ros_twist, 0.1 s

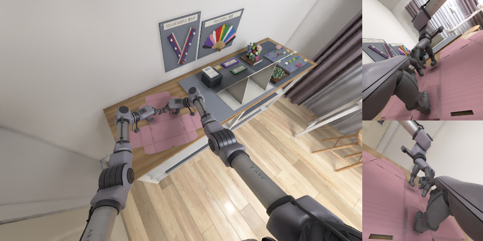R 676 -83 801, 15 44 -88, 27 84 47, 24, tips 18 19 108, 23 73 109, 5 44 75, -11 40 66, -27 38 60. L 675 -1 801, 16 -45 -88, -28 83 -48, 24, tips 15 -20 108, 23 -73 110, 5 -43 74, -11 -40 66, -27 -37 60. Base. Camera 223 -21 1491, 47 -15 -87, -32 -95 0

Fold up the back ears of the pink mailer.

right_twist: {linear: {x: -0.006, y: 0.032, z: -0.001}, angular: {x: 0.00, y: 0.00, z: 0.00}}
right_gripper: {position: 0.023}
right_thumb: {thumb_x: -0.018, thumb_y: 0.002, thumb_z: 0.000}
right_index: {index_x: 0.000, index_y: 0.000, index_z: 0.000}
right_middle: {middle_x: 0.000, middle_y: 0.000, middle_z: 0.000}
right_ring: {ring_x: 0.000, ring_y: 0.000, ring_z: 0.000}
right_little: {little_x: 0.000, little_y: 0.000, little_z: 0.000}
left_twist: {linear: {x: -0.006, y: 0.034, z: -0.003}, angular: {x: 0.00, y: 0.00, z: 0.00}}
left_gripper: {position: 0.023}
left_thumb: {thumb_x: 0.000, thumb_y: 0.000, thumb_z: 0.000}
left_index: {index_x: 0.000, index_y: 0.000, index_z: 0.000}
left_middle: {middle_x: 0.000, middle_y: 0.000, middle_z: 0.000}
left_ring: {ring_x: 0.000, ring_y: 0.000, ring_z: 0.000}
left_little: {little_x: 0.000, little_y: 0.000, little_z: 0.000}
cmd_vel: {linear: {x: 0.000, y: 0.000}, angular: {z: 0.00}}
